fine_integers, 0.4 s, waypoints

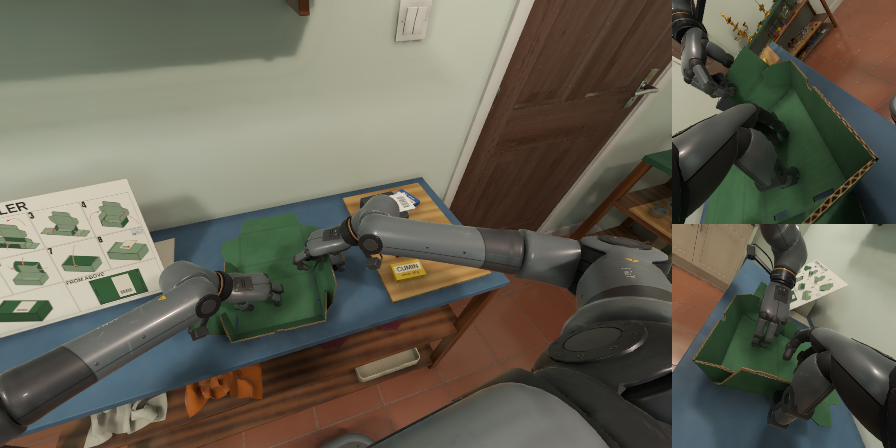R 499 -134 874, 7 12 -99, 44 89 14, 30, tips 17 15 108, 27 78 109, 6 44 75, -13 40 67. L 499 22 800, 19 -5 -98, 5 100 -4, 46, tips 16 -17 123, 27 -83 125, 6 -77 124, -13 -40 63. Base. Camera 121 -29 1448, 64 -25 -73, -37 -93 0
49884,-13363,87394,7059,30091,2062,2956,1728,1460,10788,2680,7767,10891,560,4365,7519,-1310,4035,6719,49896,2226,80008,665,29473,-610,4615,1636,-1741,12288,2682,-8278,12499,560,-7733,12434,-1319,-4039,6333,0,0,0

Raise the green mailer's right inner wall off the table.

50734,-8712,87693,7065,30102,2077,2931,1739,1446,10761,2682,7689,10904,560,4423,7500,-1313,3966,6628,49854,2545,78681,673,29553,-454,4193,1735,-2069,12290,2682,-8178,12499,560,-7533,12434,-1319,-4039,6233,0,0,5
